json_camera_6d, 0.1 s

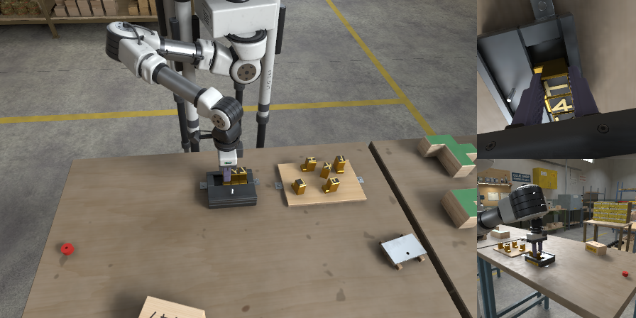R -36 40 916, -3 67 74, -11 -74 67, 28. Base. Camera 1623, 3 -67 -74
{"arm": {"position": [-0.036, 0.040, 0.916], "rotation": [-0.993, 0.062, -0.098, -0.112, -0.737, 0.667], "gripper": 0.028}, "base": [0.000, 0.000, 0.000]}

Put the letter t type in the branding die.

{"arm": {"position": [-0.036, 0.041, 0.916], "rotation": [-0.993, 0.061, -0.097, -0.111, -0.736, 0.667], "gripper": 0.038}, "base": [0.000, 0.000, 0.000]}
